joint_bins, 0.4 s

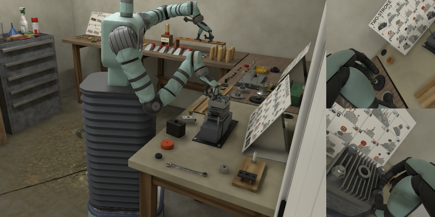R joints 24 7 -21 121 40 -155 117, 439 -184 184, 7 -5 -100, 77 -64 9, 3, tips 11 28 91, 16 49 93, 6 38 52. L joints 65 85 -41 129 106 -82 63, 419 221 364, 0 -1 -100, -91 42 0, 25, tips 14 -14 91, 13 -65 92, 5 -37 62. Torso joints 323. Base. Camera 257 -1465 694, -3 91 -41, 100 5 3

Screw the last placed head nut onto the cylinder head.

127 135 126 131 132 134 122 17 120 108 139 125 147 143 128 128 128 128 127 128 128 128 128 128 80 128 128 128 128 128 128 128 128 128 128 128 128 128
